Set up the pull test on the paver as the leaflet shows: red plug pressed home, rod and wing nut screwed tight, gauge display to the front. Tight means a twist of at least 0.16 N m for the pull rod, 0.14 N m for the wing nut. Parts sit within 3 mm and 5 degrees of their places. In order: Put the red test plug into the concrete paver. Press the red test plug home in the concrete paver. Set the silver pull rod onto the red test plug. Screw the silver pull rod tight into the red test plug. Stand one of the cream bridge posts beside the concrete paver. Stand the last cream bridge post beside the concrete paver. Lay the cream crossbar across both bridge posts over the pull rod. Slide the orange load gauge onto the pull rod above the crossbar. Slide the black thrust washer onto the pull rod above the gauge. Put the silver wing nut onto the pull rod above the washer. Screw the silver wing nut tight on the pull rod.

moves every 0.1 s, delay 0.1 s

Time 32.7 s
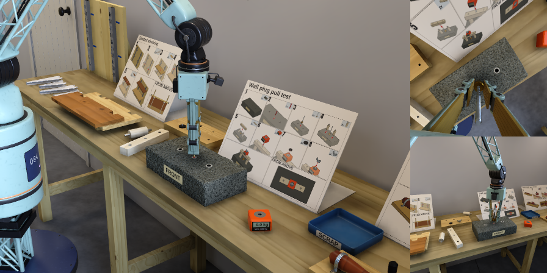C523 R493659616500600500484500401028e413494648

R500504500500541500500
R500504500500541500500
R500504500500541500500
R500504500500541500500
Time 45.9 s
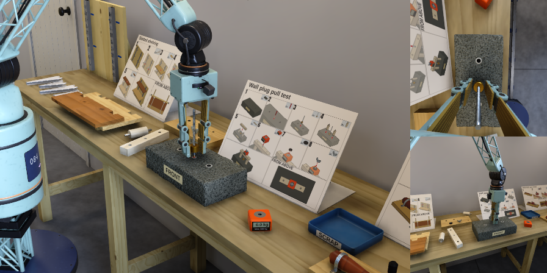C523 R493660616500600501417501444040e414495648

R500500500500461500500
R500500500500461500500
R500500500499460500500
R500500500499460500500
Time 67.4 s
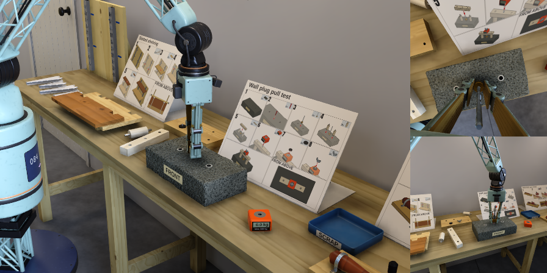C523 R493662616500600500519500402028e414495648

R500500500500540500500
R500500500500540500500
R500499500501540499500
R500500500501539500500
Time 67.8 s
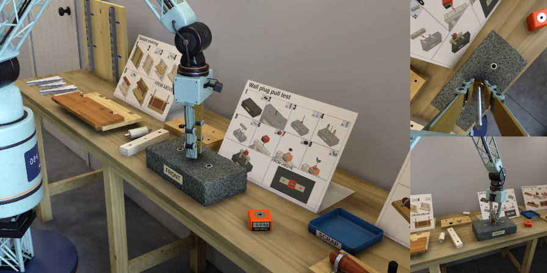C523 R493662616500600500459500409028e414495648

R500500500500539500500
R500500500500540500500
R500500500500540500500
R500500500501540500500
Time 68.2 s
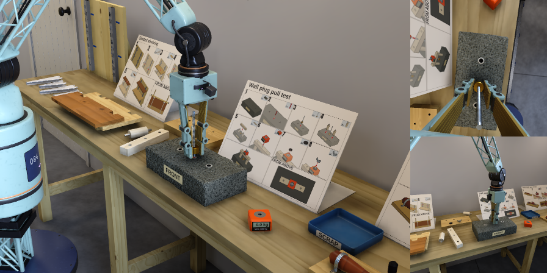C523 R493662616501600500414501448028e414495648

R500500500500540500500
R500500500500540500500
R500500500500540500500
R500500500501540500500
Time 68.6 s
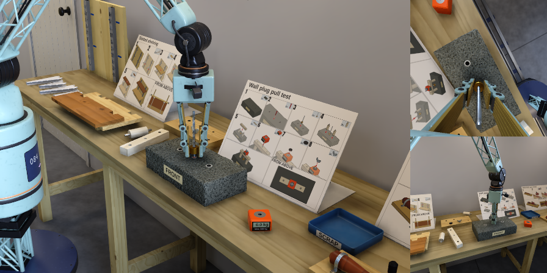C523 R493662616500600500400500506028e414495648

R500500500500540500500
R500500500500540500500
R500500500500540500500
R500500500500540500500
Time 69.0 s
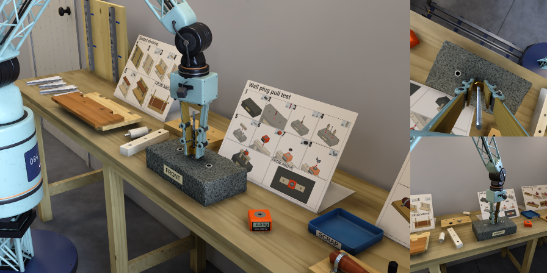C523 R493662616500600500427500568028e415495647

R500500500500540500500
R500500500500539500500
R499500500500540500500
R500500500500540500500
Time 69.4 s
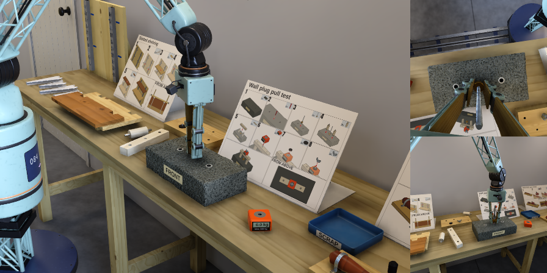C523 R494662616500600500471500596028e415495647

R500500500500537500500
R500499500500523500500
hold
R499499500500501500500
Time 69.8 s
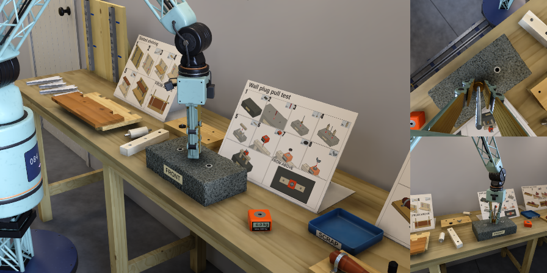C523 R494662616500600500514500599028e415495648

hold
R500499500500500500512
hold
hold
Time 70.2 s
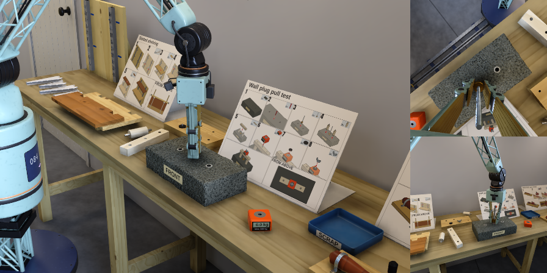C523 R493662616501600500514500599031e414495647

R500500500
R500501500500497500500
R500500500500483500500
R500500500500467500500
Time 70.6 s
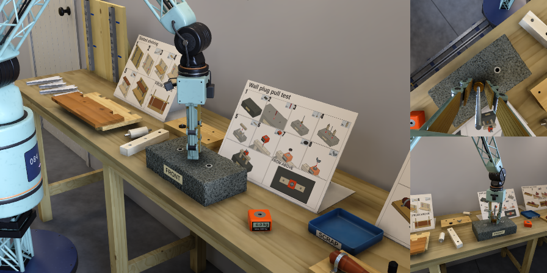C523 R493662616501600500504500600040e414495648

R500500500500460500500
R500500500500459500500
R500500500500459500500
R500500500500459500500
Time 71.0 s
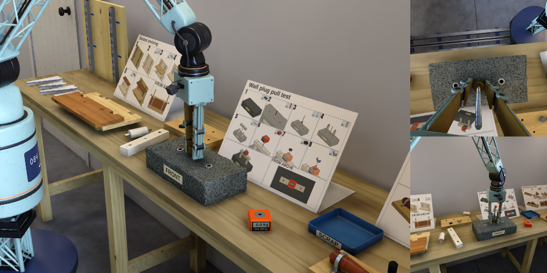C523 R493662616501600500452500588040e414495647

R500500500500459500500
R500500500500459500500
R500500500500459500500
R500500500500460500500
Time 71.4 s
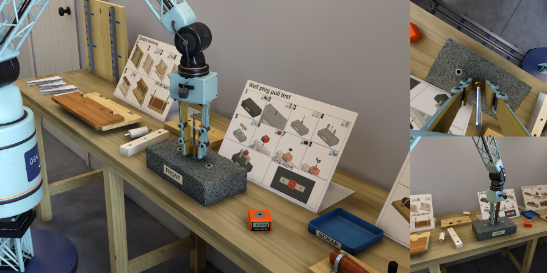C523 R493662616500600501410500543040e414495647

R500500500499460500500
R500500500499459500500
R500500500500459500500
R500500500500459500500
